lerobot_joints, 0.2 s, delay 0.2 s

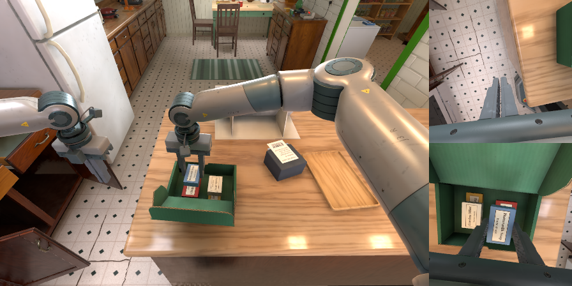R joints 94 1 -106 92 -87 74 -88, 540 109 114, 0 0 -100, 5 100 0, 50. L joints 100 69 -109 123 -93 80 52, 480 384 142, 0 0 -100, -3 -100 0, 4. Torso joints 843. Base. Camera 138 9 657, 71 5 -70, 7 -100 0
{"right_j1.pos": 93.8, "right_j2.pos": 1.3, "right_j3.pos": -105.7, "right_j4.pos": 91.5, "right_j5.pos": -86.5, "right_j6.pos": 74.4, "right_j7.pos": -87.7, "right_grip.pos": 39, "left_j1.pos": 99.7, "left_j2.pos": 68.8, "left_j3.pos": -109.0, "left_j4.pos": 123.0, "left_j5.pos": -92.9, "left_j6.pos": 79.8, "left_j7.pos": 52.3, "left_grip.pos": 3, "t1.pos": 843.1, "forward.pos": 0.0, "left.pos": 0.0, "turn_left.pos": 0.0}

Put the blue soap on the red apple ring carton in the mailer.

{"right_j1.pos": 93.4, "right_j2.pos": 0.1, "right_j3.pos": -105.5, "right_j4.pos": 90.5, "right_j5.pos": -86.9, "right_j6.pos": 74.2, "right_j7.pos": -89.1, "right_grip.pos": 37, "left_j1.pos": 99.7, "left_j2.pos": 68.8, "left_j3.pos": -109.0, "left_j4.pos": 123.0, "left_j5.pos": -92.9, "left_j6.pos": 79.7, "left_j7.pos": 52.4, "left_grip.pos": 5, "t1.pos": 843.3, "forward.pos": 0.0, "left.pos": 0.0, "turn_left.pos": 0.0}
